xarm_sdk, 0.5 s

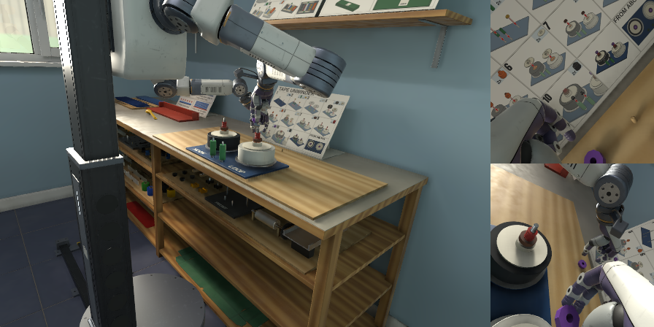R 460 -52 980, 0 0 -100, 54 84 0, 23, tips 15 27 124, 24 65 125, 6 65 125, -10 42 57, -22 41 52. L 653 134 875, 0 -1 -100, -97 25 0, 25, tips 15 -19 124, 15 -75 125, 6 -44 74, -10 -40 66, -21 -39 59. Base. Camera -333 -915 1208, 62 71 -33, 77 -64 5
right.set_servo_cartesian([459.9, -52.1, 980.3, 179.9, 0.0, 147.6])
right.set_gripper_position(204)
right.move_thumb(15.1, 27.1, 124.1)
right.move_index(23.7, 65.0, 124.7)
right.move_middle(6.0, 65.3, 125.1)
right.move_ring(-10.3, 41.5, 56.9)
right.move_little(-21.7, 41.2, 51.7)
left.set_servo_cartesian([653.5, 133.6, 874.8, -179.9, -0.4, -104.7])
left.set_gripper_position(224)
left.move_thumb(14.8, -19.1, 124.1)
left.move_index(15.4, -74.9, 125.4)
left.move_middle(6.2, -43.8, 74.3)
left.move_ring(-9.8, -40.1, 66.1)
left.move_little(-21.5, -39.4, 59.3)
base.move(0.0, 0.0, 0.0)

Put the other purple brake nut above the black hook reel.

right.set_servo_cartesian([432.1, -96.9, 978.5, 180.2, -0.2, 150.4])
right.set_gripper_position(72)
right.move_thumb(16.8, 47.0, 118.1)
right.move_index(22.5, 57.0, 122.6)
right.move_middle(5.5, 55.8, 121.7)
right.move_ring(-10.4, 42.0, 56.4)
right.move_little(-21.2, 41.2, 51.6)
left.set_servo_cartesian([652.5, 132.6, 869.8, -179.9, 0.0, -104.8])
left.move_thumb(14.9, -19.0, 124.1)
left.move_index(14.5, -74.3, 125.3)
left.move_middle(6.1, -43.0, 73.7)
left.move_ring(-9.9, -40.0, 66.1)
left.move_little(-21.2, -39.3, 58.7)
